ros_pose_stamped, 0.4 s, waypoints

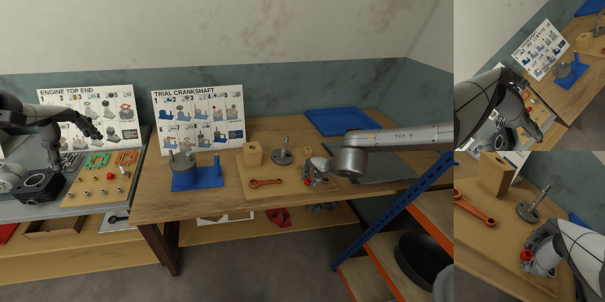R 560 -436 31, 0 0 -100, 100 -5 0, 28, tips 15 28 134, 25 72 135, 7 72 136, -11 44 71. L 549 270 325, 0 0 -100, -94 34 0, 104, tips 9 10 133, 25 -112 135, 6 -113 135, -11 -113 131. Base. Camera 137 -17 631, 73 -14 -66, -19 -98 0
right_pose: {position: {x: 0.5599, y: -0.4361, z: 0.0309}, orientation: {x: -0.726, y: -0.688, z: 0.000, w: 0.000}}
right_gripper: {position: 0.0280}
right_thumb: {thumb_x: 0.0149, thumb_y: 0.0282, thumb_z: 0.1341}
right_index: {index_x: 0.0255, index_y: 0.0723, index_z: 0.1354}
right_middle: {middle_x: 0.0066, middle_y: 0.0724, middle_z: 0.1356}
right_ring: {ring_x: -0.0109, ring_y: 0.0437, ring_z: 0.0712}
left_pose: {position: {x: 0.5488, y: 0.2699, z: 0.3246}, orientation: {x: -0.575, y: 0.818, z: -0.001, w: 0.002}}
left_gripper: {position: 0.1037}
left_thumb: {thumb_x: 0.0088, thumb_y: 0.0099, thumb_z: 0.1331}
left_index: {index_x: 0.0249, index_y: -0.1124, index_z: 0.1349}
left_middle: {middle_x: 0.0065, middle_y: -0.1126, middle_z: 0.1353}
left_ring: {ring_x: -0.0113, ring_y: -0.1132, ring_z: 0.1313}
base: {forward: 0.0000, left: 0.0000, turn_left: 0.000}

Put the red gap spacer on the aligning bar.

right_pose: {position: {x: 0.5598, y: -0.4364, z: 0.0311}, orientation: {x: -0.726, y: -0.688, z: -0.003, w: -0.001}}
right_gripper: {position: 0.0149}
right_thumb: {thumb_x: 0.0161, thumb_y: 0.0333, thumb_z: 0.1341}
right_index: {index_x: 0.0255, index_y: 0.0642, index_z: 0.1355}
right_middle: {middle_x: 0.0066, middle_y: 0.0633, middle_z: 0.1356}
right_ring: {ring_x: -0.0111, ring_y: 0.0437, ring_z: 0.0706}
left_pose: {position: {x: 0.5487, y: 0.2702, z: 0.3246}, orientation: {x: -0.579, y: 0.815, z: 0.000, w: 0.001}}
base: {forward: -0.0001, left: 0.0000, turn_left: 0.000}
